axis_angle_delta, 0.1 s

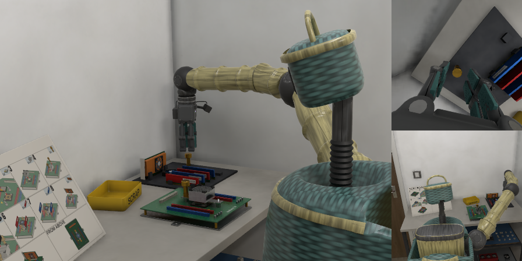R 868 -658 87, 0 0 -100, -44 90 0, 43. Base. Camera -400 1155 642, 55 -81 -22, -83 -56 -3

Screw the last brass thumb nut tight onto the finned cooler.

position: 0.0 0.2 -1.2
base: 0.0 0.0 0.0
